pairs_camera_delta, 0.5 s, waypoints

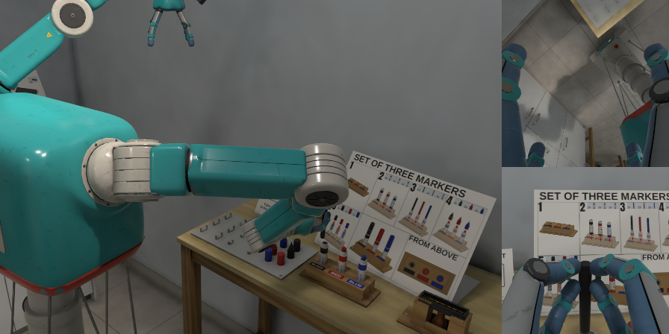R 185 108 1196, 77 -21 60, 43 87 -24, 16, tips 0 -15 123, 15 0 122, 0 14 123, -15 0 123. L -217 -344 1267, -3 92 38, 83 24 -51, 126, tips 0 73 123, 73 0 123, 0 -73 123, -73 0 123. Base. Camera 751, 3 -92 -38

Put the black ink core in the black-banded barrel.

R: position x=+7 y=+10 z=+0 grip=-15 thumb thumb_x=+0 thumb_y=+6 thumb_z=-3 index index_x=-5 index_y=+0 index_z=-2 middle middle_x=+0 middle_y=-6 middle_z=-3 ring ring_x=+6 ring_y=+0 ring_z=-2 | L: position x=+0 y=+0 z=+0 | base forward=+0 left=+0 turn_left=+0.0
